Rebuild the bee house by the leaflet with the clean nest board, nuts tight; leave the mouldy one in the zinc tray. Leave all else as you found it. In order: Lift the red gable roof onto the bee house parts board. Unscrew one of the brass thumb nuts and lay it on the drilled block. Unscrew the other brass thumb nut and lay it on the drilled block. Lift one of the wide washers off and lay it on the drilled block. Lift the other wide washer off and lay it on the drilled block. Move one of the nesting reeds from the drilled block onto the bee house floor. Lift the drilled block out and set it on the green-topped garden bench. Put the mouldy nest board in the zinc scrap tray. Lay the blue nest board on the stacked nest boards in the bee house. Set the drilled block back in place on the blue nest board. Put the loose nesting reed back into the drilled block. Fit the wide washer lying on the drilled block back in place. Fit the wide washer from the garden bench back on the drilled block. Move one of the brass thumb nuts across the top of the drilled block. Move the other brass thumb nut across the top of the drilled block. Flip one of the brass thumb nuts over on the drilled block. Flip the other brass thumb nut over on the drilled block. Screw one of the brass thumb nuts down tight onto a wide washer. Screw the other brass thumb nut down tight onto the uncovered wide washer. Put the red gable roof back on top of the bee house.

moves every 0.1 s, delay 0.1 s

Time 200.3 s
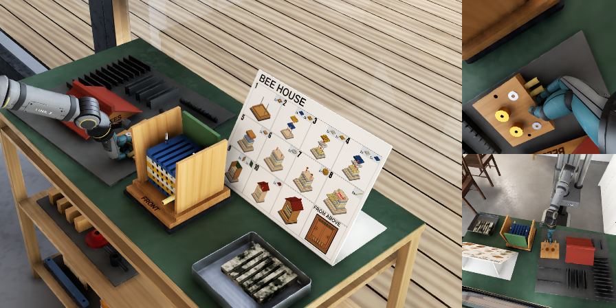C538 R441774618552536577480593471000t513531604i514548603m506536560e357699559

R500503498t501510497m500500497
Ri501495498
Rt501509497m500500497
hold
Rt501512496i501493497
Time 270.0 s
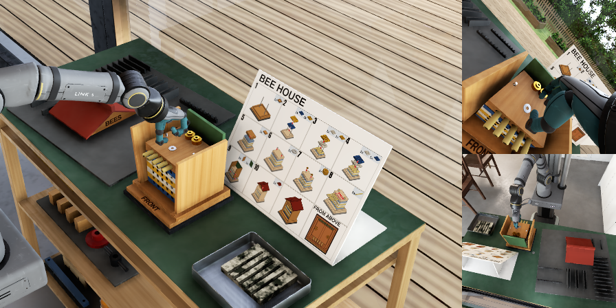C538 R473738572500600500576500565016t513519590i514559591m505537562e389671517

R500512500
hold
R500502500
Rt501502500i500497500
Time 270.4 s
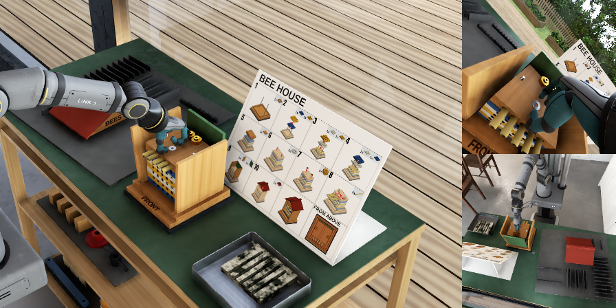C538 R473744573500600500577500564016t513519590i514559591m505537562e391671517

Rt501505500i500495500
hold
Ri501495500
Rt500502500i500496500
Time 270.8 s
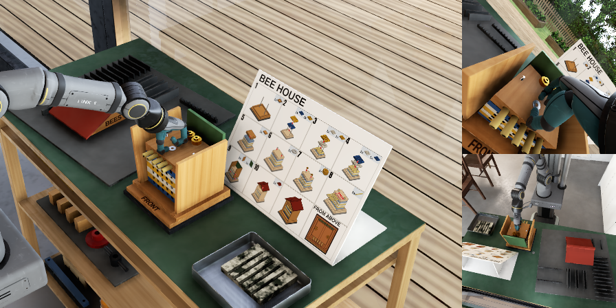C538 R473744573500600500577500564010t514523590i514555591m505537562e391671517

Ri500496500
Rt500502500i500496500
Rt500503500i500496501
Rt500503500i500496501
